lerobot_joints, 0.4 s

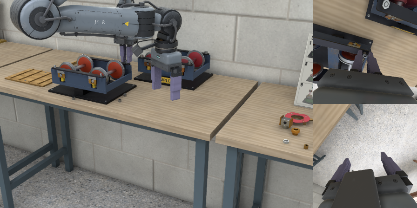R joints -50 1 -1 137 2 -87 -1, 160 -246 210, 0 0 -100, 0 -100 0, 94. L joints 55 61 -102 101 -49 -23 -21, 326 343 132, -1 -1 -100, 59 -81 0, 18. Torso joints 697. Base. Camera -439 -1191 638, 47 79 -39, 86 -52 0
{"right_j1.pos": -50.1, "right_j2.pos": 0.5, "right_j3.pos": -0.7, "right_j4.pos": 137.2, "right_j5.pos": 2.3, "right_j6.pos": -87.1, "right_j7.pos": -1.2, "right_grip.pos": 100, "left_j1.pos": 54.5, "left_j2.pos": 61.0, "left_j3.pos": -101.9, "left_j4.pos": 101.5, "left_j5.pos": -49.2, "left_j6.pos": -23.5, "left_j7.pos": -20.8, "left_grip.pos": 19, "t1.pos": 696.9, "forward.pos": 0.0, "left.pos": 0.0, "turn_left.pos": 0.0}

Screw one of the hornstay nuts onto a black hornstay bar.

{"right_j1.pos": -50.1, "right_j2.pos": 0.6, "right_j3.pos": -0.7, "right_j4.pos": 137.2, "right_j5.pos": 2.3, "right_j6.pos": -87.1, "right_j7.pos": -1.2, "right_grip.pos": 100, "left_j1.pos": 47.7, "left_j2.pos": 61.6, "left_j3.pos": -92.8, "left_j4.pos": 101.3, "left_j5.pos": -52.1, "left_j6.pos": -25.4, "left_j7.pos": 28.5, "left_grip.pos": 19, "t1.pos": 696.9, "forward.pos": 0.0, "left.pos": 0.0, "turn_left.pos": 0.0}
